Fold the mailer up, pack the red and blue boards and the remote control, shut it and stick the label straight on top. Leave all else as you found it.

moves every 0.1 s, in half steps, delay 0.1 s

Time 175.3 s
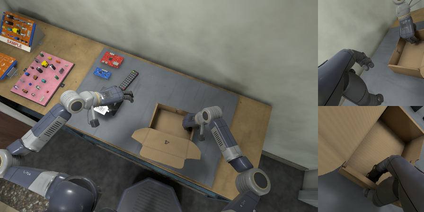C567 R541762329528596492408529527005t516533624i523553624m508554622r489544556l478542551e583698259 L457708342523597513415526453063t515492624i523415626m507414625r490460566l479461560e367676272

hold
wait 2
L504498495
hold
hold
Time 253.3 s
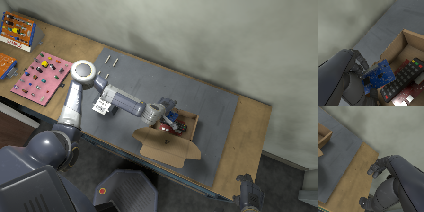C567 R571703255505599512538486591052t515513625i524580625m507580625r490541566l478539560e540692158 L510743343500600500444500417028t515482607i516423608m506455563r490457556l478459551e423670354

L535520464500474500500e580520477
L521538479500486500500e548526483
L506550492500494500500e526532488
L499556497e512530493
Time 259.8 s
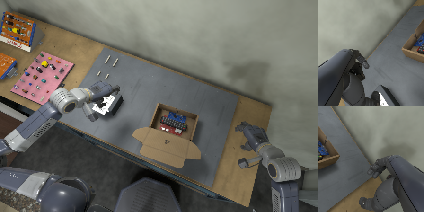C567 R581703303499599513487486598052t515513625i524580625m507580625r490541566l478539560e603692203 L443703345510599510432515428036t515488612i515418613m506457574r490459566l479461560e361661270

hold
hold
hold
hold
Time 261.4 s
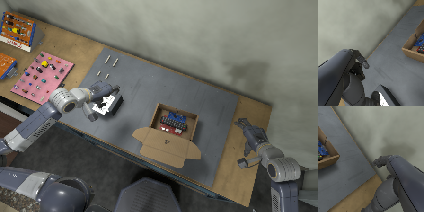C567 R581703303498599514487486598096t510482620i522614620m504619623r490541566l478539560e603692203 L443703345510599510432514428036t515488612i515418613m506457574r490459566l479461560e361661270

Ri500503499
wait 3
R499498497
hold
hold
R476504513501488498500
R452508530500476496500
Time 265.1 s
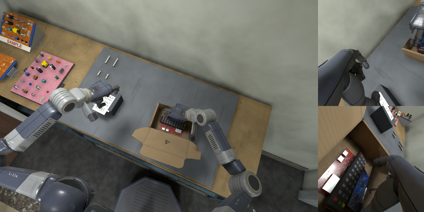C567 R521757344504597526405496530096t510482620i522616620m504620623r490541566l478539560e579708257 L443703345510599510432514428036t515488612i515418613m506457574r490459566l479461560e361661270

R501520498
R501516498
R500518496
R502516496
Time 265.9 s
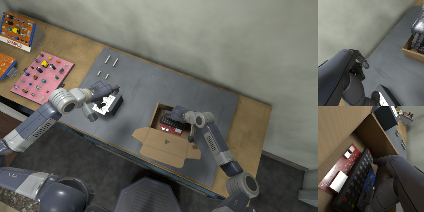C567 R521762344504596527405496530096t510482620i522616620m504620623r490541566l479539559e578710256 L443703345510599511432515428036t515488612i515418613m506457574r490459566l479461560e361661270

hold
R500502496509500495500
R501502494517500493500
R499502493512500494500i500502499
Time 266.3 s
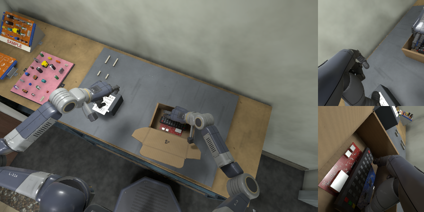C567 R521763344506594533405496530096t510482620i522616620m504620623r490541566l479539559e579712254 L443703345510599510432514428036t515488612i515418613m506457574r490459566l479461560e361661270

R500504496505500498500i501503498
Ri502506497
Ri501502499
hold
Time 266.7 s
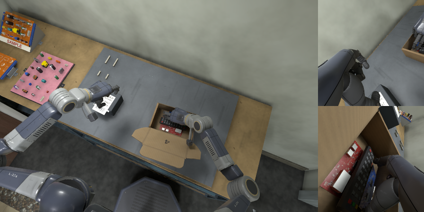C567 R521763344507593535405496530096t510482620i523619618m504620623r490541566l479539559e579713253 L443703345510599510432514428036t515488612i515418613m506457574r490459566l479461560e361661270

Ri500499501
hold
hold
hold
R502498496
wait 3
R501502498t505510504i501482507m502481503
hold
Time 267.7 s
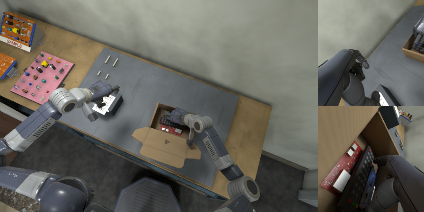C567 R521763344507593535405496530096t510482620i523617619m504620623r490541566l479539559e579713253 L443703345510599510432514428036t515488612i515418613m506457574r490459566l479461560e361661270

R501502498t504509503i501485505
Rt502500500i500496501
R502500496t501503501i500496501m500501500
Rt500508503i500495502m500499500r500500498l500500498
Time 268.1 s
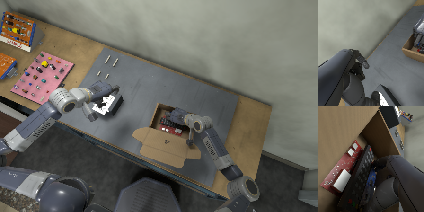C567 R521764344507593535405496530096t515488623i524603625m506601626r490541566l479539559e579713253 L443703345510599510432514428036t515488612i515418613m506457574r490459566l479461560e361661270

Rt500510503r500500497l501500497
Rm500498500
Rt501508502i500493501r500500497l501501497
Ri500492502r500500497
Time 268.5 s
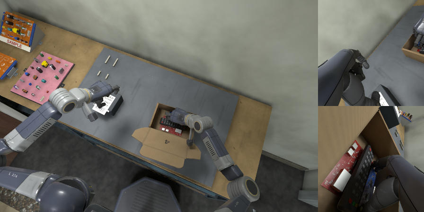C567 R521764344507593535405496530096t514490624i524604625m506601626r490541563l479539557e579713253 L443703345510599510432514428036t515488612i515418613m506457574r490459566l479461560e361661270

Rl500500498
Rm500499500r500500497l500500498
hold
hold
R499492497r500501498l500501499
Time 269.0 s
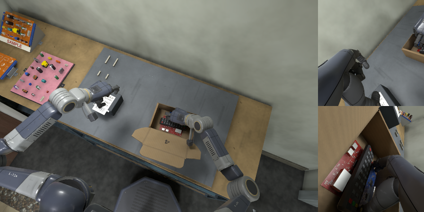C567 R521764344507593535405496530096t514490623i524603625m506600626r490540559l479540553e579713253 L443703345510599510432514428036t515488612i515418613m506457574r490459566l479461560e361661270

R500482496498500499500
R501476494496500500500
R498476490492500503500t501509502i499493501m500497500r500501499
R496480485487500505500i499493501e506482512
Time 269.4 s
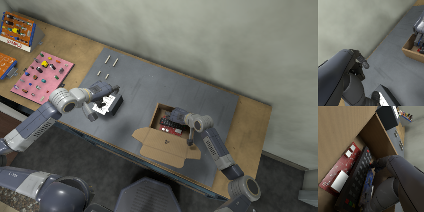C567 R521760343507594533405497530091t514494624i524599626m506600626r490541558l478541553e580711254 L443703345510599510432514428036t515488612i515418613m506457574r490459566l479461560e361661270

R495482478484500506500t500505501i500498500
R493484472484500506500t500496499i500504499m500502500r500498508l501498506
R492488471484500506500
R495494482489500504500
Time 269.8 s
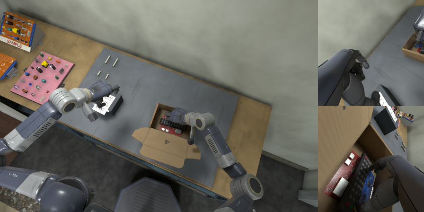C567 R519757338503598521405496530086t515497625i523597626m506598626r490540561l479539556e581708255 L443703345510599510432514428036t515488612i515418613m506457574r490459566l479461560e361661270

R499498493
Rr500500501l500500501
hold
R495498506505500503500
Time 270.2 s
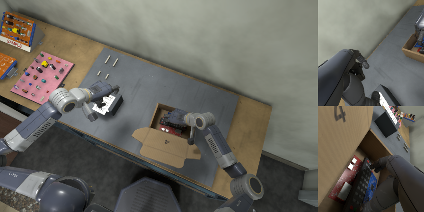C567 R519757337502598518405496530090t515494624i523599625m506600626r490540566l479539559e581708255 L443703345510599510432514428036t515488612i515418613m506457574r490459566l479461560e361661270

R485496522513498504500
R479496530517498506500
R476498531517498506500
R481504526516498503500
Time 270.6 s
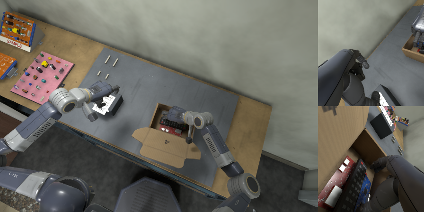C567 R515756343498596529405489528090t515494624i523599625m506600626r490540566l479539559e578711256 L443703345510599510432514428036t515488612i515418613m506457574r490459566l479461560e361661270

R487512518513498502500
R496516509508500502500
R499514502
R500510500
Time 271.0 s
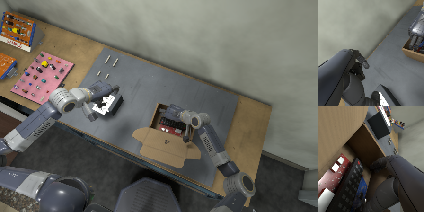C567 R513759347497594535405487527090t515494624i523599625m506600626r490540566l479539559e576713256 L443703345510599510432514428036t515488612i515418613m506457574r490459566l479461560e361661270

R501510498
R502508496
R502506496t502501500
hold
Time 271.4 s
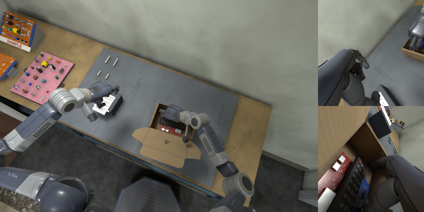C567 R512760347497594535405487527091t513494624i523599625m506600626r490540566l479539559e575714256 L443703345510599511432515428036t515488612i515418613m506457574r490459566l479461560e361661270

Rt503501501
Rt504501501
hold
R502504492t505501500
R499504488497500501500
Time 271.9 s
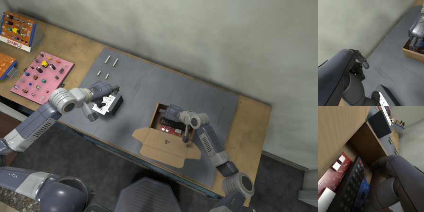C567 R512760347497594535405487527091t513494625i523599625m506600626r490540566l479539559e575714256 L443703345510599510432514428036t515488612i515418613m506457574r490459566l479461560e361661270

R497502488496500503500
R497502488t506501500
R499502488496500503500t507501501
R499502488
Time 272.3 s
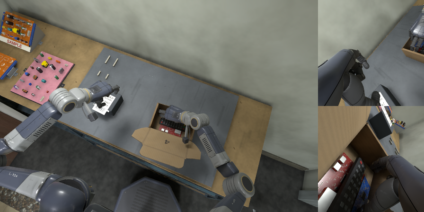C567 R512760345497594534405487527090t513494624i523599625m506600626r490540566l479539559e576714256 L443703345510599510432514428036t515488612i515418613m506457574r490459566l479461560e361661270

R497500488496500503500t507501501
Rt507501500
R500502491
hold
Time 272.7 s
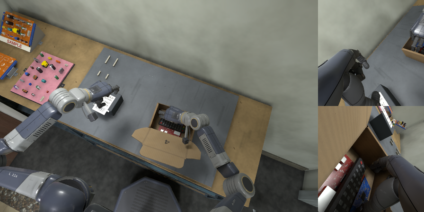C567 R512760344496595532405487527091t515494624i523599625m506600626r490540566l479539559e576714255 L443703345510599510432514428036t515488612i515418613m506457574r490459566l479461560e361661270

hold
hold
R500486496t501509500i500493500m500493500e507490503
R500466496t500514500i500488500m500489500
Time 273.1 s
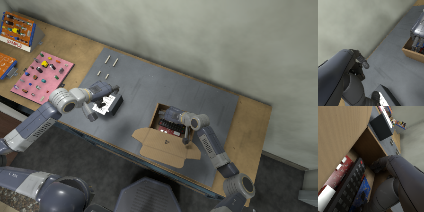C567 R511759343496595532405487527087t518496624i523598626m506598626r490540566l479539559e577713256 L443703345510599510432514428036t515488612i515418613m506457574r490459566l479461560e361661270

R501440498t497513500i500489500m500489500
R502420496t498511500i500489500m500488500
R504412497t499506500i500496500m500495500e517458515
R506410496500502500500t500505500i500496500m500495500e520454514
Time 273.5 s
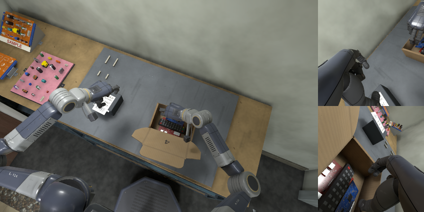C567 R512746343496595532405487527060t515510624i523584626m506585626r490540566l479539559e579709257 L443703345510599510432514428036t515488612i515418613m506457574r490459566l479461560e361661270

R518412486499508502500t500503500m500498499e527460500
R536420475497516505500t501515498i500492499m500492498r500501498l500501499
R557436465495526506500t500503500i500498500m500498500r500501500l500501500
R572454457495532506500t500513498i500492499m500492499r500500498l500501499
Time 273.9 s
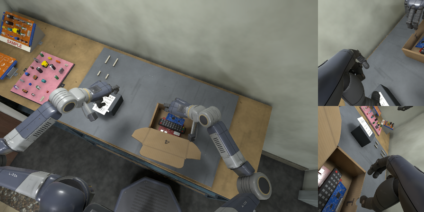C567 R519726339497595530409485539043t516521624i523578625m506579624r490541565l478539559e588700254 L443703345510599510432514428036t515488612i515418613m506457574r490459566l479461560e361661270

R578464453494534508500t499492501i500502500m500502501r500500501l500500501e542496436
R576470453494534508500e539496434
R576472453492534507500e531498435
R576474453492536507500e527498435
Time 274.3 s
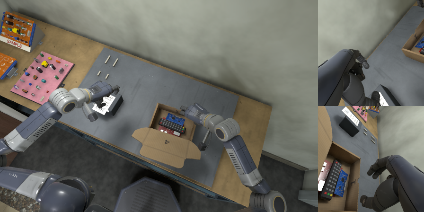C567 R536719329499596526424482562051t515514624i523580625m506580625r490541566l478539559e596699239 L443703345510599510432514428036t515488612i515418613m506457574r490459566l479461560e361661270

R577474455492536507500t500499500l501500500e525492434
R577472455494534508500
R576470453494534508500
R576472453492534507500
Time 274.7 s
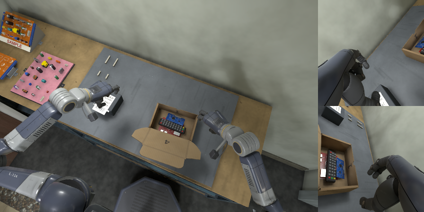C567 R553713319499598522445481581052t515513624i523580625m506580625r490541566l479539559e600699223 L443703345510599510432514428036t515488612i515418613m506457574r490459566l479461560e361661270

R578472453493534505500e510488443
R577474455493534505500e510484443
R575472454494536508500e506484445
R575472454494534508500
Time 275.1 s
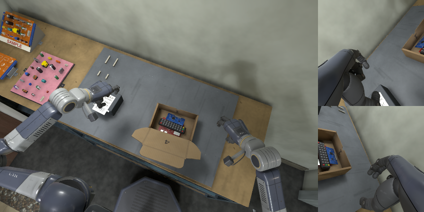C567 R571707308499598517469483594052t515513624i523580625m506580625r490541566l479539559e602696210 L443703345510599510432514428036t515488612i515418613m506457574r490459566l479461560e361661270

R568476460493530505500
R556480467494526504500
R532488480496514503500
hold
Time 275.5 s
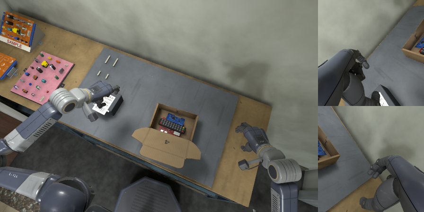C567 R582703302498599514487486598052t515513624i523580625m506580625r490541566l479539559e602695204 L443703345510599510432514428036t515488612i515418613m506457574r490459566l479461560e361661270

hold
hold
hold
hold
hold
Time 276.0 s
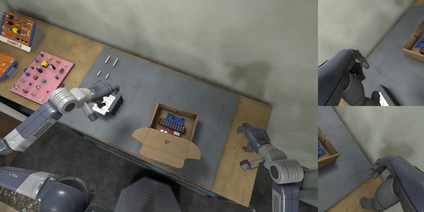C567 R582703301498599513487486598052t515513624i523580625m506580625r490541566l479539559e602695203 L443703345510599510432514428036t515488612i515418613m506457574r490459566l479461560e361661270

hold
Lt501501501i500499501m500500501
Lt501505506i501494507m500499512
Lt502512511i503485511m499485535
Lt500519510i504480509m499463546
Lt500518505i506485504m500442537
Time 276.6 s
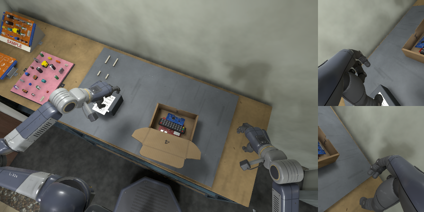C567 R582703302498599514487486598052t515513624i523580625m506580625r490541566l479539559e602695203 L443703345510599510432514428062t516500623i518402624m505444609r490459566l479461560e361661270

Li506493501m501457518
Lt499505499i504498500m501473502
Lm501488499
hold
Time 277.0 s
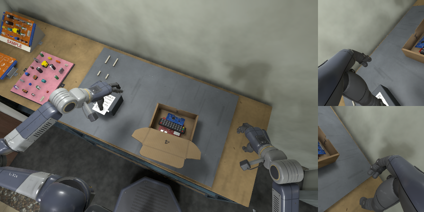C567 R582703302498599514487486598052t515513624i523580625m506580625r490541566l479539559e602695203 L443703345510599510432514428096t515512623i523395624m506397625r490459566l479461560e361661270

R487504494500504500500t500507500i500493500m500493500 L506502487500498500500t500489501i500507501m500508500
R460514483500512500500t500503500i500499500m500499500 L521512466500490500500t500483501i500511501m500512500
R433522472500518500500t501516498i500493500m500493499r500500499l500500499e496508485 L535524441500482500500t500485501i500514501m500512500
R417528464500522500500t500504500m500495500r500500501l500499500 L546530423500476500500t500488500i500511500m500512500
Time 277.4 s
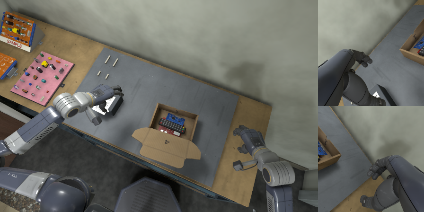C567 R574706299499599514495486599043t515519624i523577625m506577625r490541566l479539559e601696201 L448706339509599511438514423076t515497624i523406626m506406625r490459566l479461560e361657268

R408534460500526500500t500503500 L553534414500474500500t500486500i500511500m500512500e515482525
R404536460500526500500m500499500r500500501l500500501 L557536414500472500500t500486500i500511500m500512500e516526559
R402536464500526500500t501516497i500493499m500493498r500500498l500501499 L555536418498472499500t500488500i500511500m500512500e531534586
R404536465498528499500t500501500i500499500m500498500r500500499l500501500 L554536420498472499500t500491500i500511500m500512500e560526616
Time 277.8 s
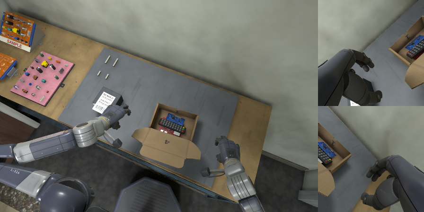C567 R554714290502599514514486598031t515525624i523571625m506571625r490540566l479539559e601698207 L459714320506599512454514412047t515482624i523420626m506420625r490459566l479461560e366659279

R412538466500526500500t500507499i500497500m500496500 L551540427500474500500t500501500i500501500m500501500e591522633
R431548473500522500500t499493501i500501501m500502501r500500501 L541548442500478500500t501487497i500507499m500506498r500500499l500500499
R454558484500514500500t500495501l500499500 L529556463500484500500t500497500i500506500m500504500r500501500l500501500
R479562498500506500500 L517562488t501488498i500508499m500508499r500500499l500500499
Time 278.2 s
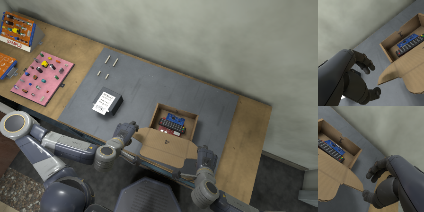C567 R538725285505599513530486595028t515526624i523569625m506569625r490540566l479539559e599701227 L469725308504599513469514406030t515473623i523428625m506428624r490460565l479461559e385666304

R497556512e494514488 L508556511t500504501i500501500m500500501r500500501l500500501e515530514
R508536529e502504483 L507534526t500503501i501500500m500500501e502510501
R511518532e501500489 L509516531e498500499
R506506519e500498496 L506506521
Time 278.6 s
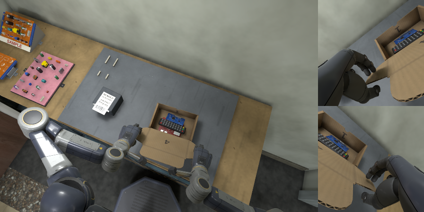C567 R539734290505599513530486594031t515524625i523569626m506570625r490540566l478539559e598703225 L471733312504599513469514406031t515476624i524430625m506430626r490460566l479461560e388670306

Re501500498
hold
R499498497502500501500
hold
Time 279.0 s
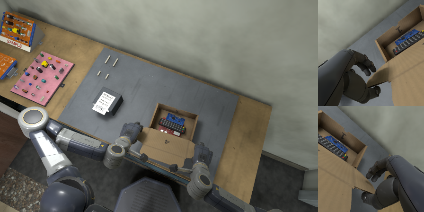C567 R539734291504599513530486594031t515524625i523569626m506570625r490540566l478539559e598703224 L471734313504599513469514406031t515476625i524430625m506430626r490460566l479461560e388670306

hold
R502492505497502501500t500506500i500494500m500495500 L502492505t500494500i499505500m500506499
R504484511 L503484512497500501500
R505482513496500500500t500503500i500494500 L504482515495500502500i500505500m500506500
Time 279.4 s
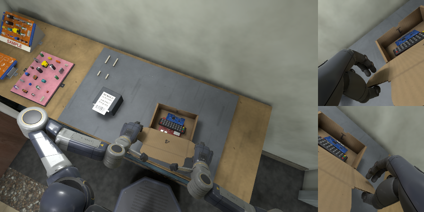C567 R540732292504599512531487594024t515527625i523565626m506566625r490540566l478539559e598703226 L471732314504599512469513406023t515472625i524433625m506434625r490460566l479461560e387669306

R505482513495500502500t500498500i500494500m500495500 L505482513t500495500i500505500m500505500
R504482515i500494500m500495500 L505482513497500501500t500496500i500505500m500505500
R504482515497500501500t500498500i500494500 L506482516496500500500t500495500i500505500m500505500
R506484516495500502500i500494500m500495500 L506484516495500502500t500501500i500505500m500505500
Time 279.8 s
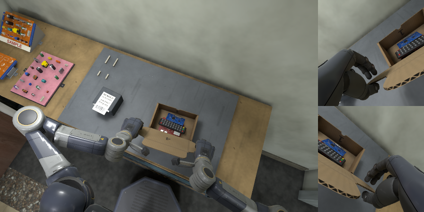C567 R541728296503600509531491595019t515526625i523558626m506561625r490540566l478539559e598701230 L472728318503600508469509405013t515467625i524439625m506440625r490460566l479461560e387666305

R506488516495500502500i500494500m500495500 L506486516t500501500i500505500m500505500
R507490517496500500500i500493500m500495500 L506488516497500501500i500505500m500505500e502484501
R506492519497500501500m500495500e502486514 L506492519496500500500i500505500m500505500e502486501
R505494518496500503500m500495500 L506494519495500502500i500506500m500505500
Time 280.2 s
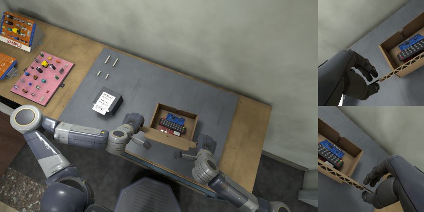C567 R542726300502600505531495595013t515526625i524551626m506555625r490540566l478539559e598699233 L474726322502600505469506405008t515469625i524445626m506446626r490460566l479461560e387663305

R506494519496500503500m500495500 L506496519495500502500t500495499i500501499m500501499l500500499
R506496519497500501500t500508499i500498499m500499499 L506498519t501490497i499502498m500501498r500500498l500500498
R506498519497500501500t500506500i501500500m500498500 L506498521497500501500t501486496i499503498m500503497r500500497l501500497
R506500519496500500500t500507500i500501500 L506498519496500500500t502486495i499504498m500504497r500500497
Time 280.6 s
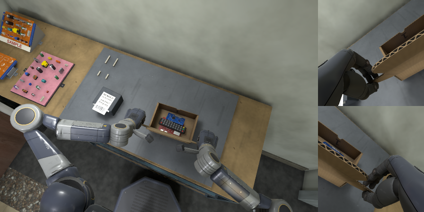C567 R544726304500600502531498595005t515530624i524549625m506551625r490540566l478539559e598698235 L475726327501600502469502405001t515464623i523448624m506448624r490460565l479461558e389662306

R505500518496500500500t500503500i500499500m500499500 L507498517496500500500t501489497m499506498r500500497l501499497
R504498511t501509497i498494498m500496498r500500498l501501498 L504500511m499506498r500500497
R501498503t501513495i498492497m500494496r500500497 Li499504499r500500497l500500498
Rt501513496l501501497 L499500497t501489497r500500497l500500498
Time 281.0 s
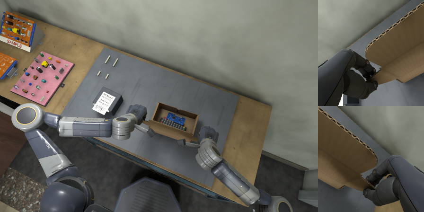C567 R545726307500600500531500595000t515534624i523548625m506549624r490540564l479539558e598697237 L476725329501600500469500405000t515463623i523449624m506449624r490460561l479460555e389662306

Rt501513496i498493497m499494498r500500497 Ll500500498
Rm499495498r500500497l500500498 Lr500499497l500499498
R501498498500496500500r500500497l500500498 L499502497500502500500
R501498503500484500500r500500497l500500498 L501502503500516500500r500499498l500499498e493496492
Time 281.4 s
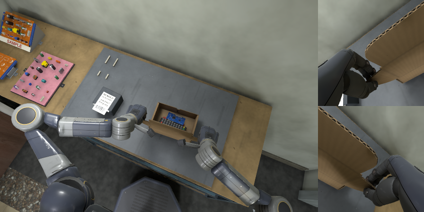C567 R545726307500600500530500595000t515534624i524548625m506548624r490540561l479540555e598697237 L476725329501600500469500405000t515463624i523449624m506449624r490459558l479459553e389662306

R501498507500472500500 L504502506502530501500
R500498509500464500500r500501497l500501498 L504502506500536500500m500505497r499499498
R500498509502464501500e510494474 L504504506499536502500
R500498509502464501500 L505504507500536500500
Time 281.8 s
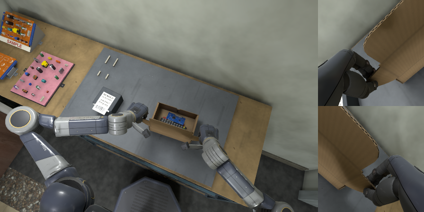C567 R545726309500600500506500600000t515534624i524548625m506547624r490541558l479541553e600697232 L477725331500600500446500416000t515463624i523449625m506450624r490458556l478459551e385662303

R500500509499464502500i497492497r499501498l500501498 L506504505500538500500
R500500509499464502500 L506504505500538500500e493498492
R497500510500462500500t500513496i497491496m500498499 L506504505500538500500i499506497m500503499r500499500e492500494
R497500510500462500500 L507504503500536500500e495508497
